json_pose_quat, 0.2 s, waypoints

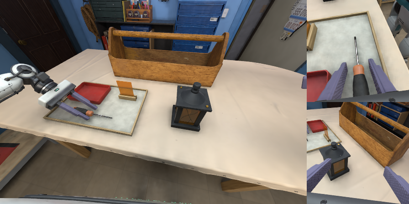R 379 -345 301, 63 56 -53, 66 -75 0, 128. L 432 324 29, -10 -70 -71, -99 14 0, 52. Base. Camera 150 5 417, 69 4 -72, 6 -100 0
{"right": {"position": [0.379, -0.345, 0.301], "rotation": [0.173, -0.817, -0.311, -0.454], "gripper": 0.128}, "left": {"position": [0.432, 0.324, 0.029], "rotation": [0.289, 0.607, -0.697, 0.249], "gripper": 0.052}, "base": [0.000, 0.000, 0.000]}

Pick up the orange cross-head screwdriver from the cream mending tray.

{"right": {"position": [0.379, -0.344, 0.300], "rotation": [0.176, -0.815, -0.313, -0.454]}, "left": {"position": [0.432, 0.323, 0.028], "rotation": [0.290, 0.606, -0.697, 0.249]}}
